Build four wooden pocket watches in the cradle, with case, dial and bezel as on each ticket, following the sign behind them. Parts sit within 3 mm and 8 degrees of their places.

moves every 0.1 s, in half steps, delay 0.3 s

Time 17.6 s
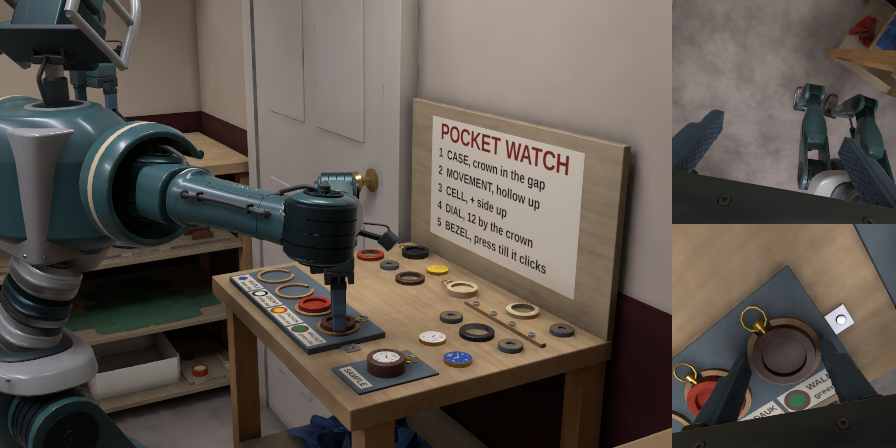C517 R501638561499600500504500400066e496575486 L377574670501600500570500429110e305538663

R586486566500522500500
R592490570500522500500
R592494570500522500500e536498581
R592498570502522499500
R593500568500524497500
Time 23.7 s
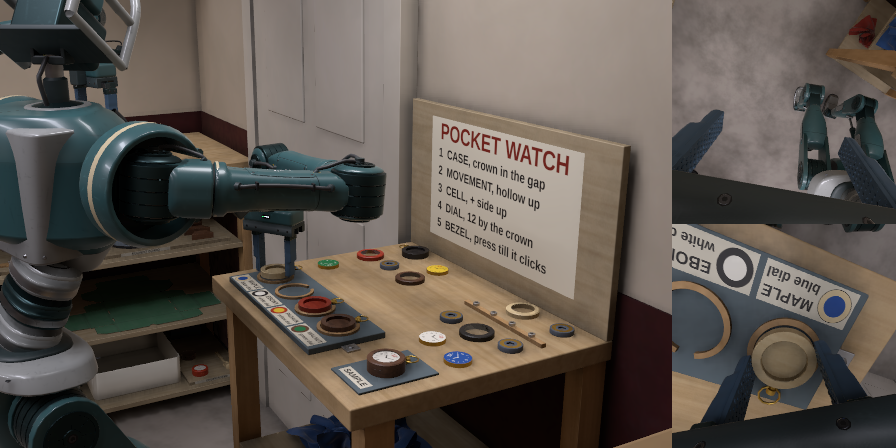C517 R470640621499600500413500550056e509582556 L377574670501600500570500429110e305538663

R500500500
hold
hold
hold
R500500500500500500510
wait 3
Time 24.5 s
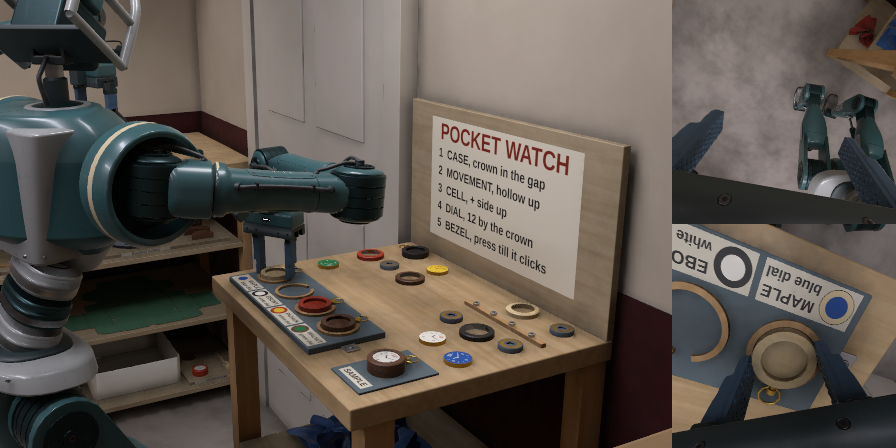C517 R470640621499600500413499550056e509583556 L377574670501600500570500429110e305538663

R500496500
R500486500
R505476503498494501500
R518472509497478503500
R534474516493460504500
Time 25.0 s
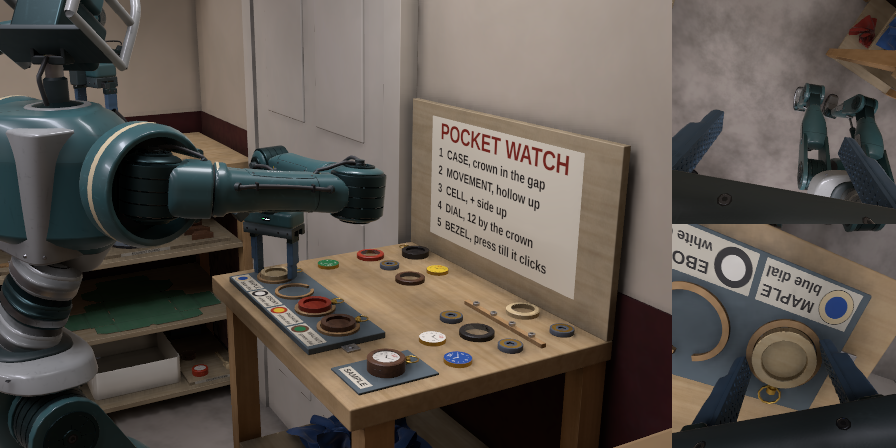C517 R470640621499600500413499550066e509582556 L377574670501600500570500429110e305538663

R549480522490442503500
R559484527488430502500
R561488530487426500500
R562490531486426499500
R562494531487426497500
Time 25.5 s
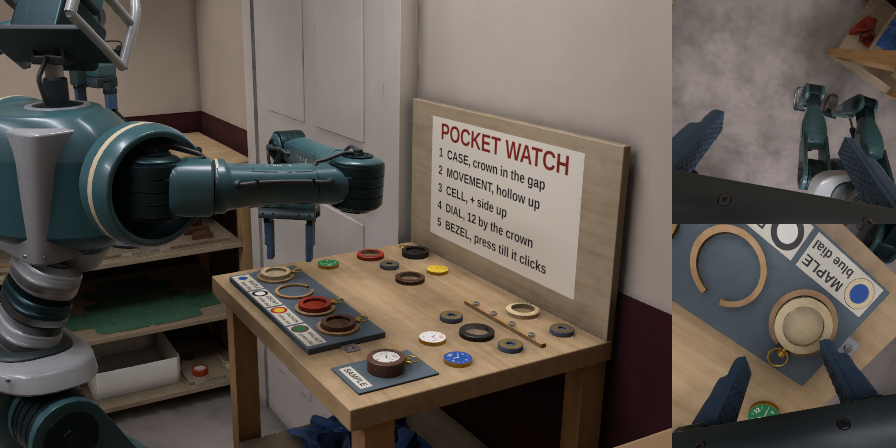C517 R479633625498600494401499517066e509579558 L377574670501600500570500429110e305538663

R564494533488426495500
R561496533489426493500
R561496533490426491500
R562496534491426489500
R561498535491426489500
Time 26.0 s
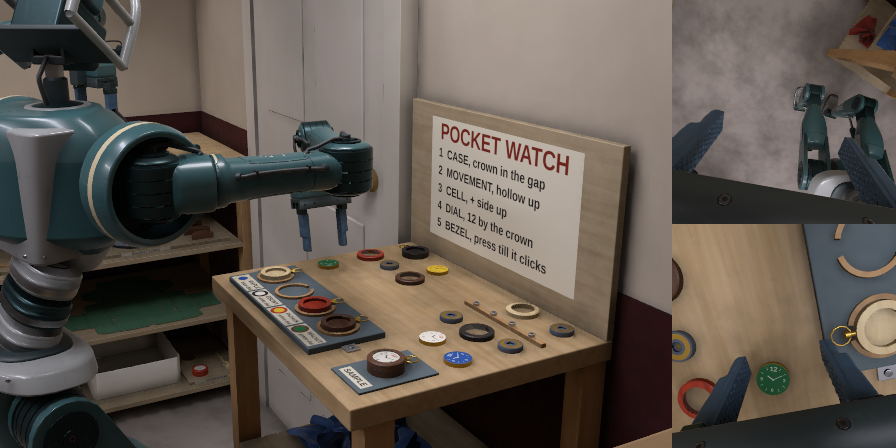C517 R496631634509598483414499449066e505575568 L377574670501600500570500429110e305538663

R559498534494426489500
R559500534497426487500
R559500534498426486500
R559500534498426486500
R559502534501426486500
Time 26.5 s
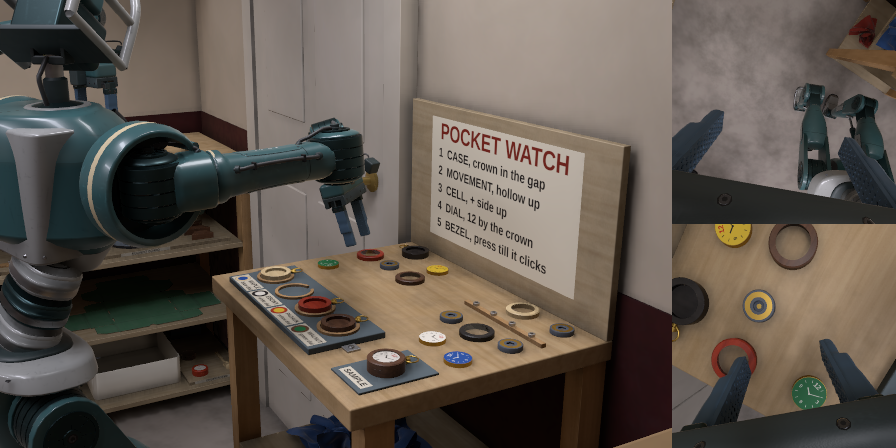C517 R513631644529595490468500405066e501572574 L377574670501600500570500429110e305538663

R558504535503426487500
R557504534504426486500
R554506533507428486500
R551508530507432489500
R543506527506442492500
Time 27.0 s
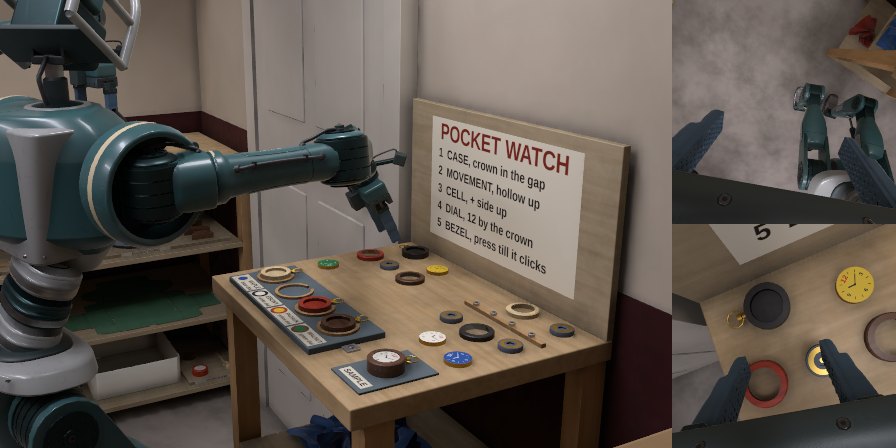C517 R531631655540589520544501410066e504572569 L377574670501600500570500429110e305538663

R531506518506458495500
R520506512505472496500
R509502505503486497500
hold
hold
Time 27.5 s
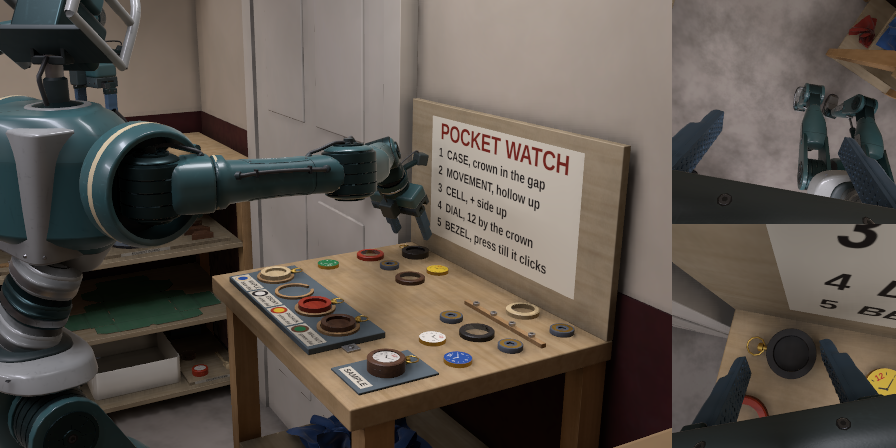C517 R541633661531585542579501438066e506576565 L377574670501600500570500429110e305538663

hold
hold
R504518502
R508536504
R507540505
R504534502
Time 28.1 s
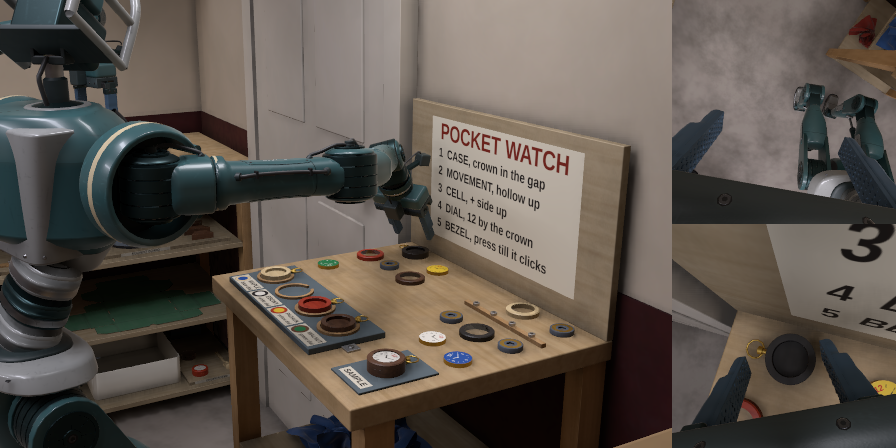C517 R542634662531585544581501441066e506578565 L377574670501600500570500429110e305538663

R501522502
R500512500500500500479
R500504500
hold
hold
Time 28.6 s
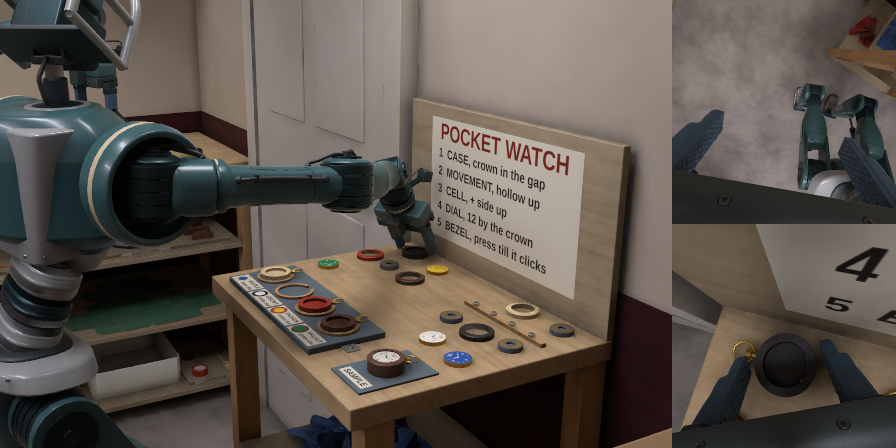C517 R543642662530585544581501441066e505581567 L377574670501600500570500429110e305538663

R500498500
R500488500
R497474497500502500500
R483458483500514500500
R465452464499528498500
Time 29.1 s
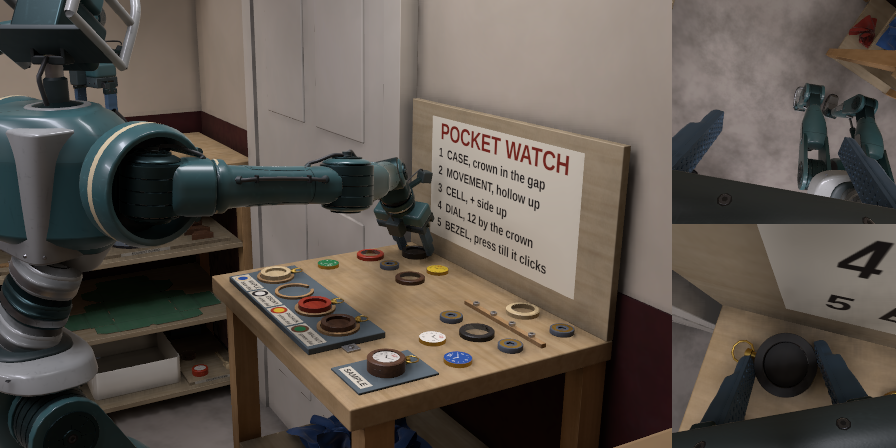C517 R543641662531585544581501441057e505581567 L377574670501600500570500429110e305538663

R446458444498542501500
R429470427498554501500
R421478417500560500500
R418484417500562500500
R418490417498560501500
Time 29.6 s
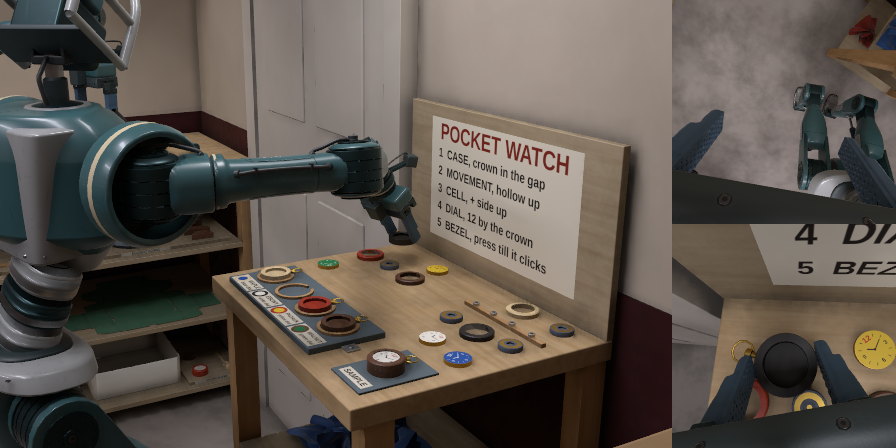C517 R533631653540585534564501423057e508574560 L377574670501600500570500429110e305538663

R418494414498560501500
R417498416498560501500e498494507
R414500415498562501500e496490514
R415502417498560501500e493480519
R415504417498560501500e489462522
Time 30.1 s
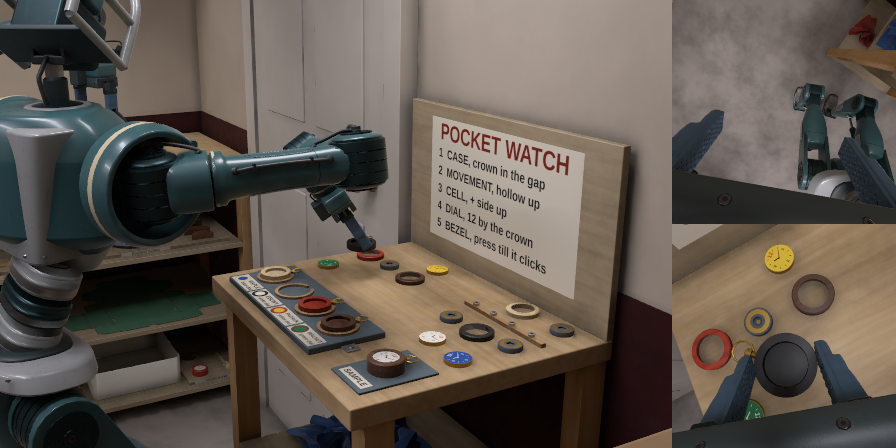C517 R511628629552585508513501401057e510569555 L377574670501600500570500429110e305538663

R419506422497556503500e485452526
R427508428497552503500e484452524
R443512444498540501500e485462520
R461512462498528501500e487472516
R480506483498516501500e494484508
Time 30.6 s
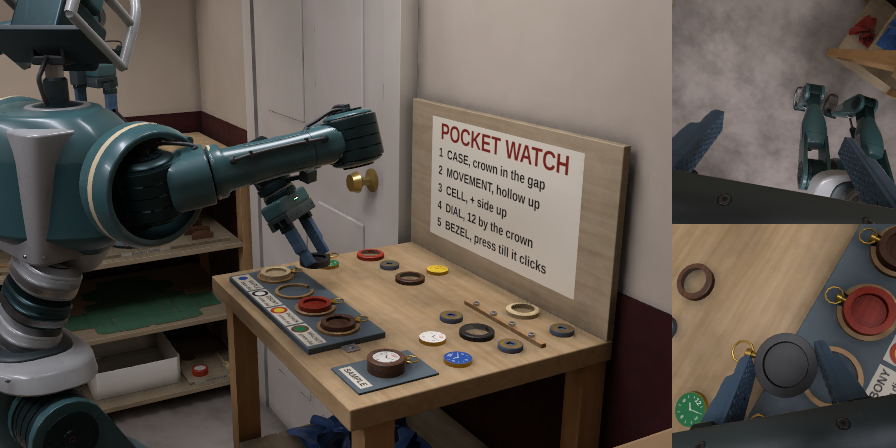C517 R488629605547585477455501411057e507559561 L377574670501600500570500429110e305538663

R493502495
hold
hold
R497504503
R495512504
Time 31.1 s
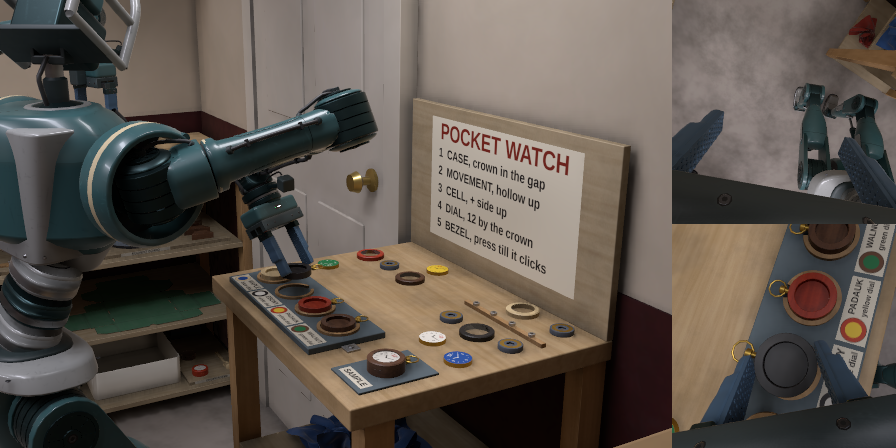C517 R483630600543585470443500418057e505555563 L377574670501600500570500429110e305538663

R495518504
R497522503
R498524501
R498524501
R501520502
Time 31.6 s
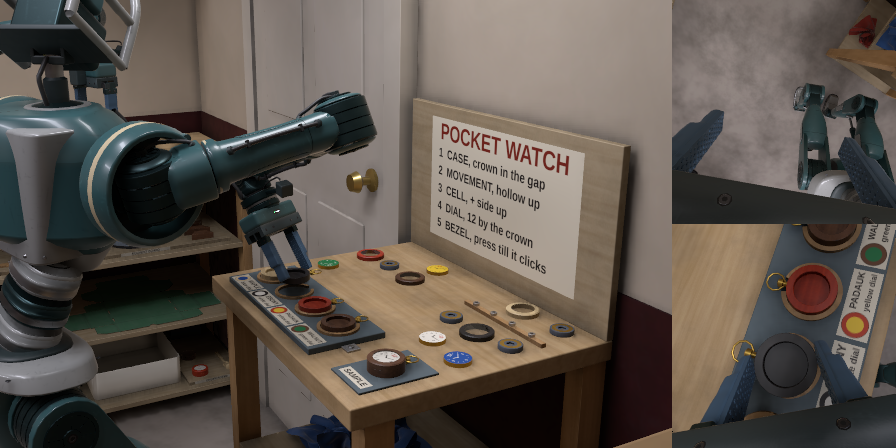C517 R482633600543585470443500418057e505557565 L377574670501600500570500429110e305538663

R500516500
R500510500
R500506500
R500504500
hold
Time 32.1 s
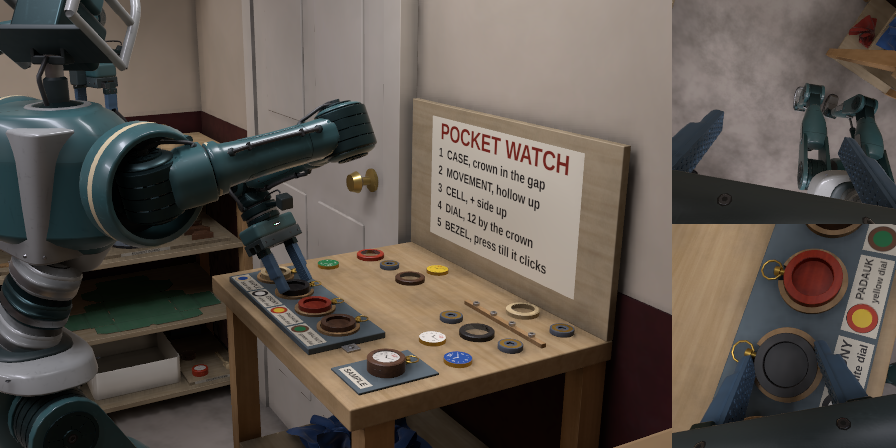C517 R482639600543585470443500418057e505561566 L377574670501600500570500429110e305538663

hold
R500500500500500500500
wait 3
R500500500500500500510
R500500500500500500509
hold
hold
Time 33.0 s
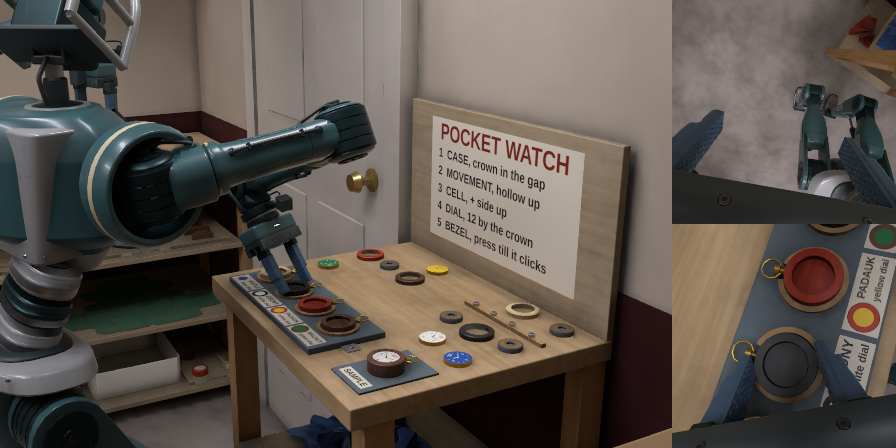C517 R482639600543585470443500418057e505561566 L377574670501600500570500429110e305538663

R500496500
R500486500
R512476495500498500484
R540472485500492503500
R572474474500486503500
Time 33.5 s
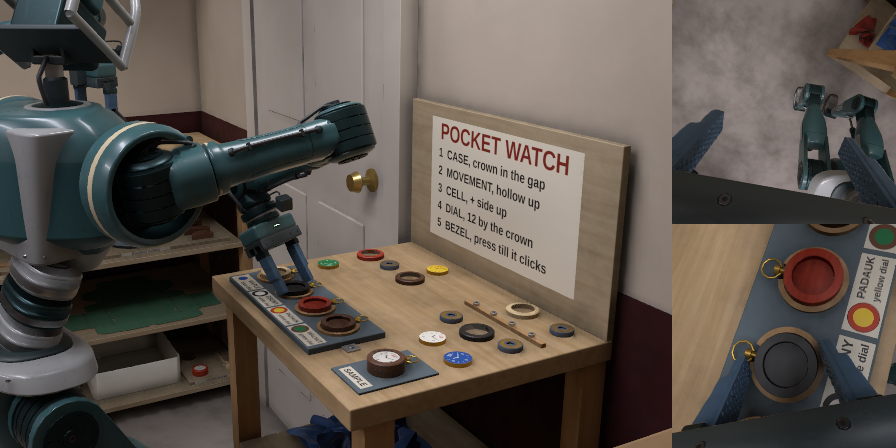C517 R482639600543585470443500418066e505560566 L377574670501600500570500429110e305538663

R597480464501482502500
R609486459503478503500
R613492458503476503500
R615494457501476502500e501500392
R616494458500476503500
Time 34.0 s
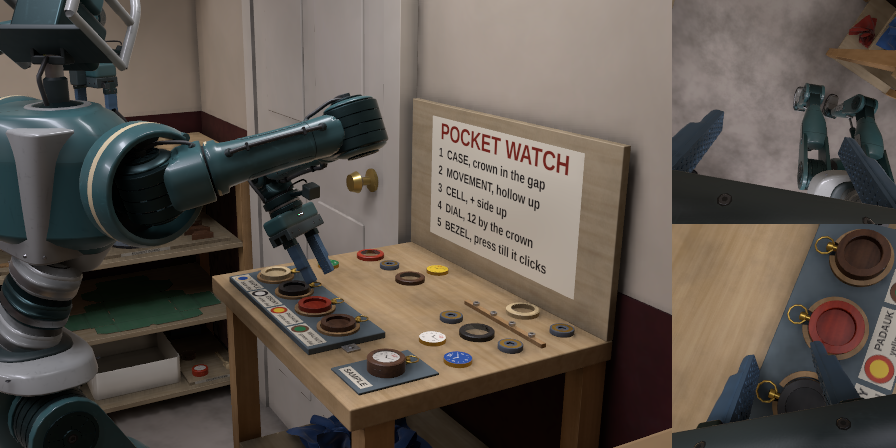C517 R499632594545586476453500412050e510556543 L377574670501600500570500429110e305538663

R615496459500476503500
R613498458501476502500e488532411
R615498457501476502500
R615498457500476503500
R615500459500476503500
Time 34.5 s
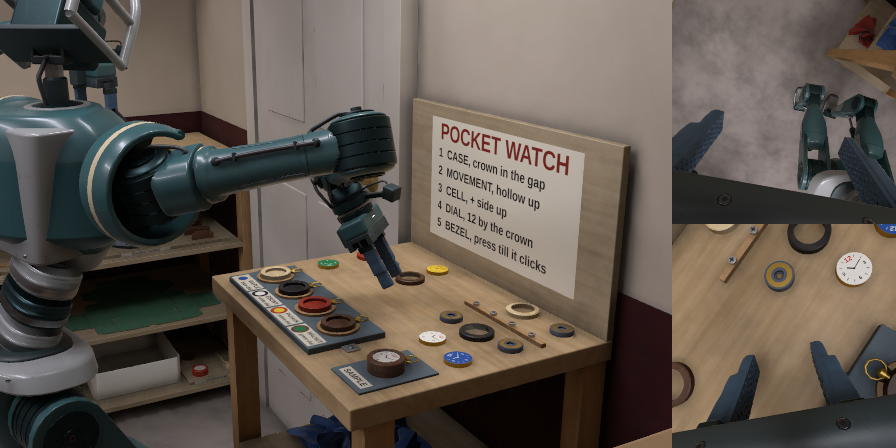C517 R528631584546588487472500404050e510558521 L377574670501600500570500429110e305538663

R613502461500476503500
R613504458500476503500
R613504458500476503500
R611506462500476503500
R604508466500476503500
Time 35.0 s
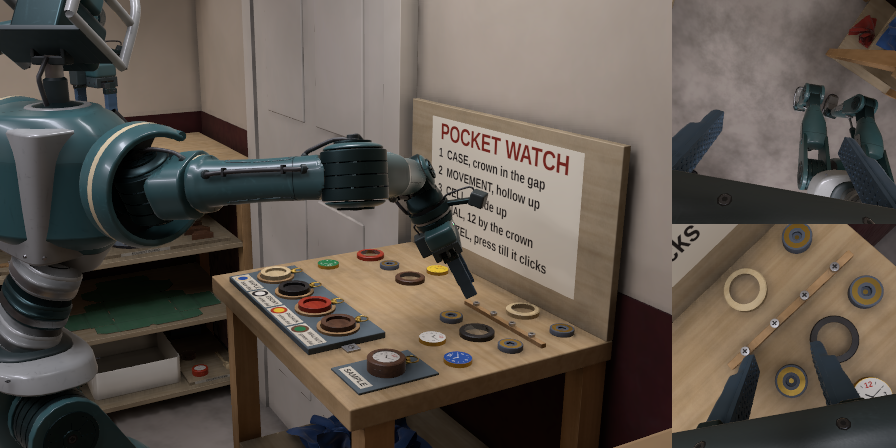C517 R561631573545589498495500400050e507564506 L377574670501600500570500429110e305538663

R588508471500480503500
R564508480501486502500
R542508491500490500500
R519504497
hold
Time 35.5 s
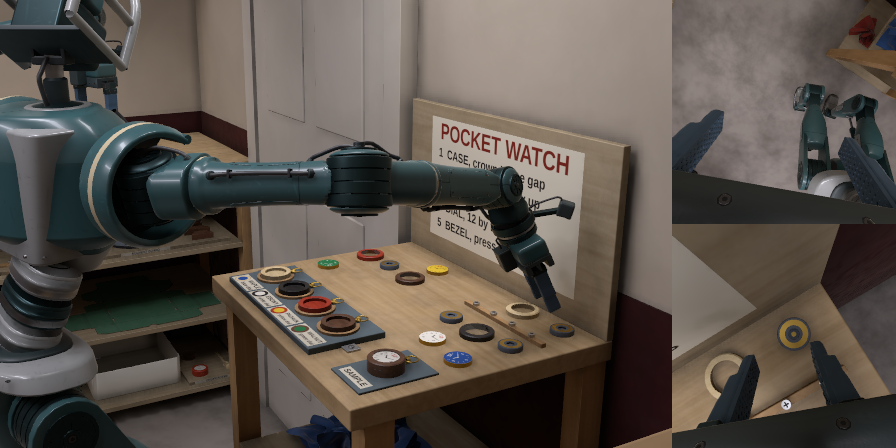C517 R590632562542590506515500401050e509567512 L377574670501600500570500429110e305538663

hold
hold
R500518503e502502506
R500536503501500502500e503508510
R500540503e505512512
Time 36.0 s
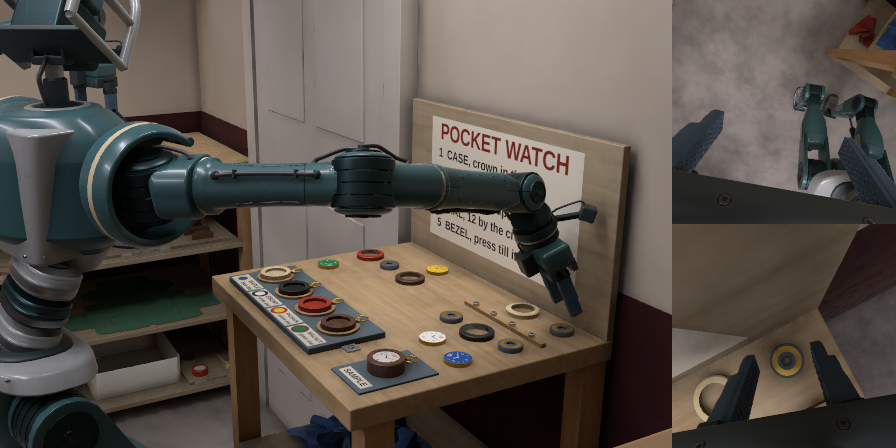C517 R595633560542590508520500402050e510569515 L377574670501600500570500429110e305538663

R500534500
R500522500
R500512500500500500478
hold
hold
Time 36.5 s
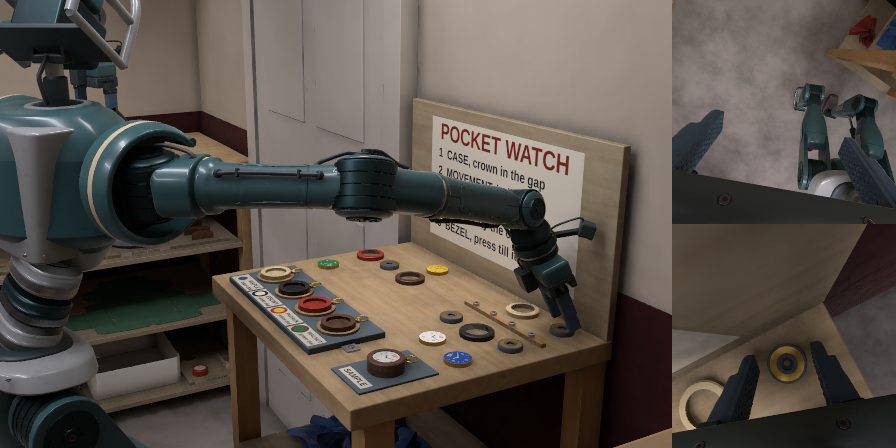C517 R595642561541591508520500402050e511571518 L377574670501600500570500429110e305538663

hold
R500498500
R500488500
R494474499500502500500
R474458500500510500500
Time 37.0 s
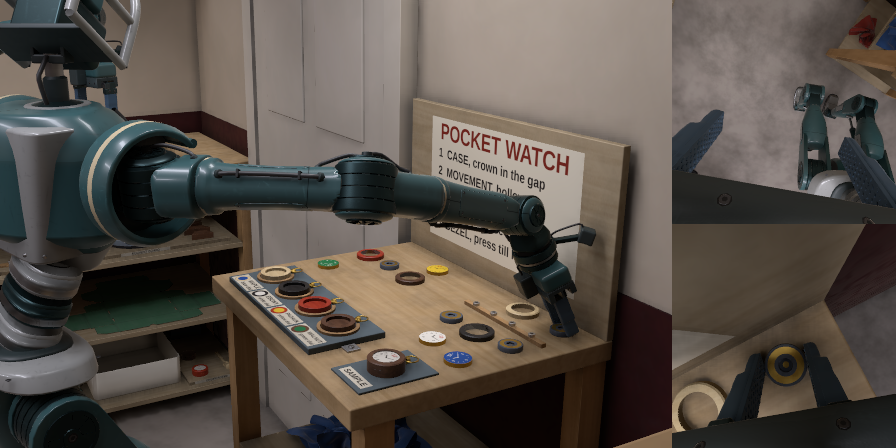C517 R595642561541591508520500402038e511572518 L377574670501600500570500429110e305538663

R449448498500518500500
R416452499500528500500
R389464498500536500500
R379476499498540501500
R377484499498542501500
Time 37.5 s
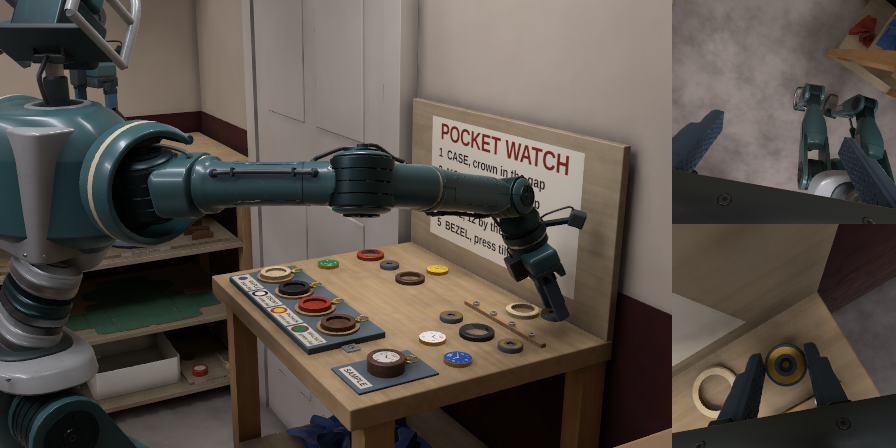C517 R590634561542590506513500401038e509567511 L377574670501600500570500429110e305538663

R375488500498542501500
R374492498500542503500e489496481
R374496498500540503500e494496489
R374498498500540503500e499498498
R372502500498542501500e505494506
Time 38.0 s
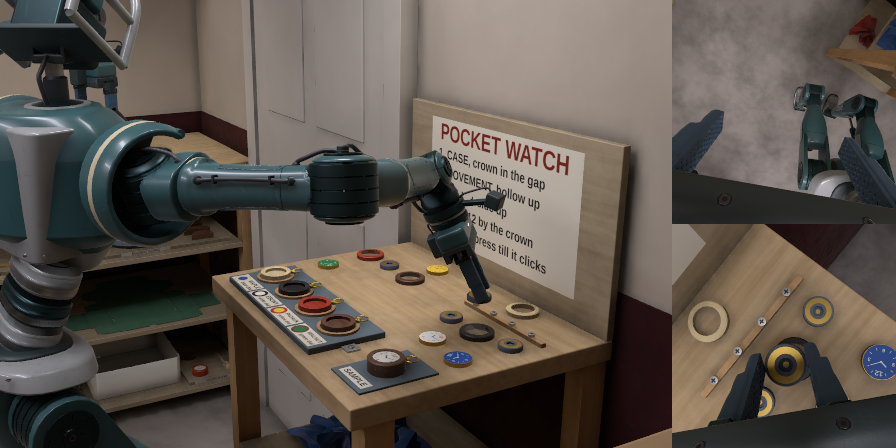C517 R554627560541590489472500404038e503565497 L377574670501600500570500429110e305538663

R374504498498542501500e511492522
R379508499500538503500e513488531
R392510499500534503500
R418512498498528501500
R443512500500520503500
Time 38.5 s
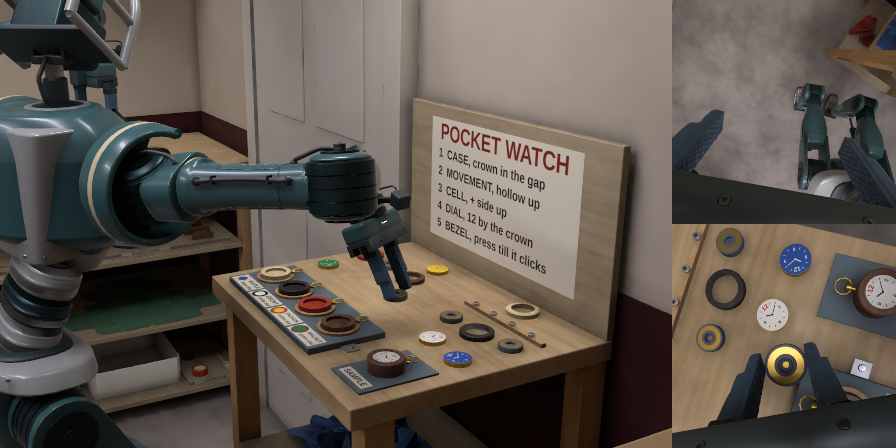C517 R523626559535590476441501419038e503564498 L377574670501600500570500429110e305538663

R470508501500510503500
hold
hold
hold
R497506503
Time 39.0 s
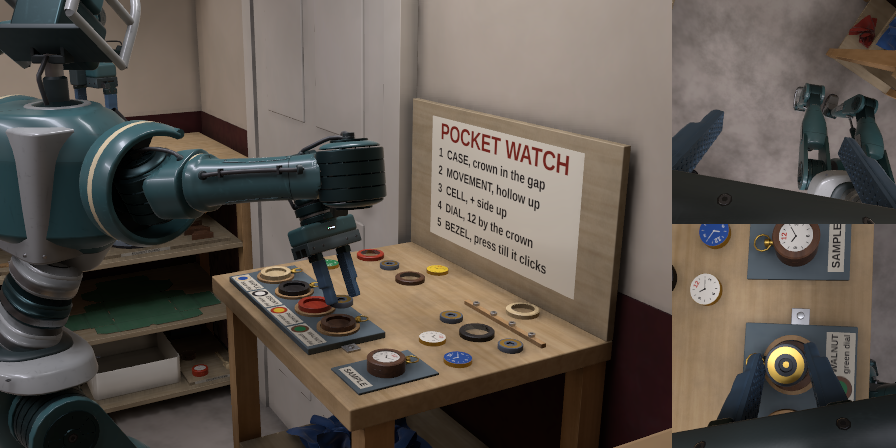C517 R503629559528591469425500434038e506563505 L377574670501600500570500429110e305538663

R497512505
R497516505
R497520505
R497524503
R500522500
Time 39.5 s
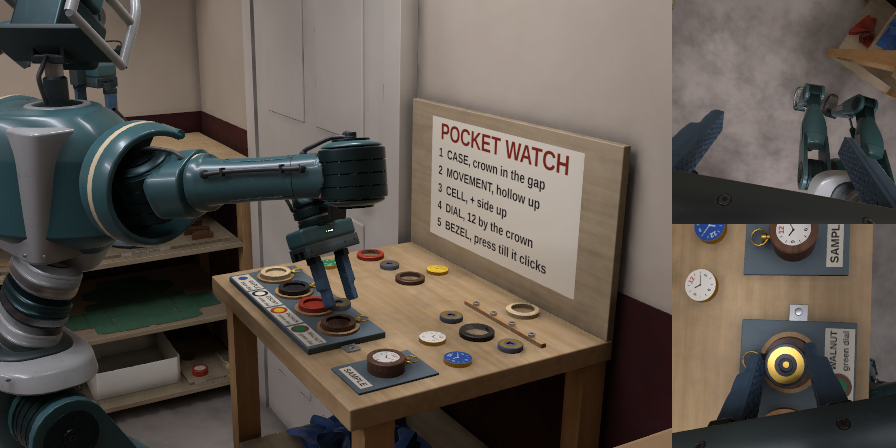C517 R502631560527591468425500434038e507563506 L377574670501600500570500429110e305538663

R500518500
R500514500
R500510500
R500506500
R500504500
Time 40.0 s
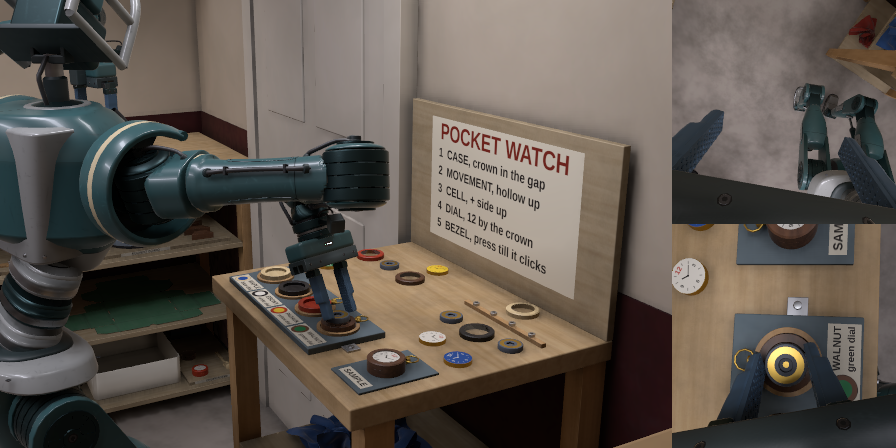C517 R502636560527591468425500434038e508564508 L377574670501600500570500429110e305538663

hold
hold
R500500500500500500510
hold
hold
hold
